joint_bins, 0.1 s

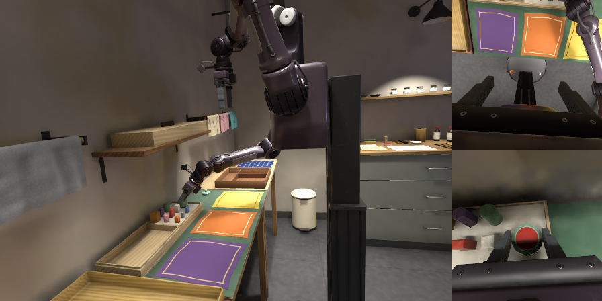R joints 22 26 -42 83 -10 -51 -125, 623 -151 73, 64 1 -77, 1 -100 0, 50. L joints 165 19 -111 117 -56 64 -165, 307 20 527, 0 0 -100, 0 -100 0, 110. Torso joints 802. Base. Camera 39 978 519, 28 -95 -17, -96 -27 -7

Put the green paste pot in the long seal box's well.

128 127 128 128 129 127 129 93 128 128 128 128 128 128 128 255 128 128 128 128
